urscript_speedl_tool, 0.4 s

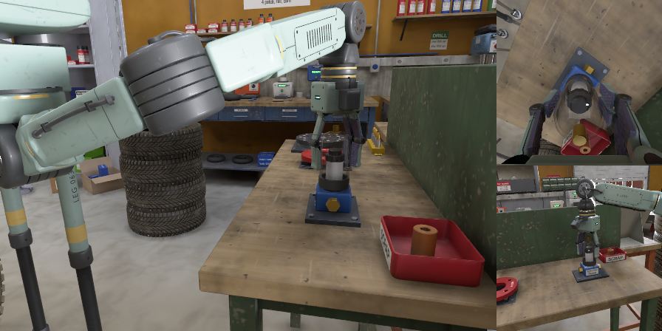R 165 168 644, 0 100 0, 94 0 35, 68. Camera 1157, -1 27 96, 100 2 0

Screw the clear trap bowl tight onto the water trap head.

speedl(in_tool([0.000, 0.000, 0.000, 0.00, 0.00, 0.46]), a=5)
rq_move(147)
